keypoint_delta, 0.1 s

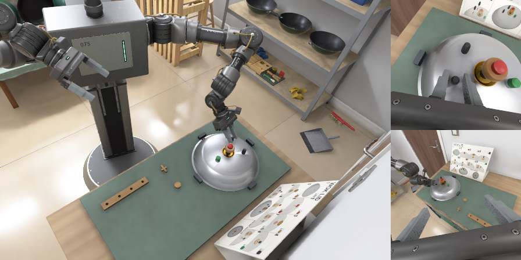R -244 583 638, 82 56 -14, -14 -4 -99, 110. L 271 962 757, 49 76 -43, -66 0 -75, 27. Base. Camera 1904, 8 77 63, 99 -10 0

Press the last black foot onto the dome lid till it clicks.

R500500500 L504469505491500486516500522 B500500500
